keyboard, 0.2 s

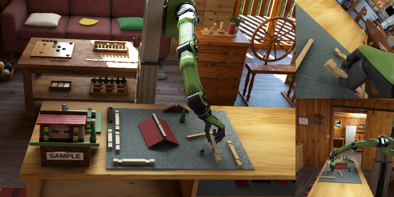R 381 968 1389, 1 99 -15, 99 0 10, 14, tips 15 32 124, 24 61 126, 6 61 125, -10 40 60. Base. Camera 1036, 4 49 87, 100 -8 0

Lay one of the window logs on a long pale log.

> a1 r40 w26 i12 e1 j3 x13 thumb 0 3 -1 index 0 -1 -1 middle 0 -1 -1 ring 0 1 -2
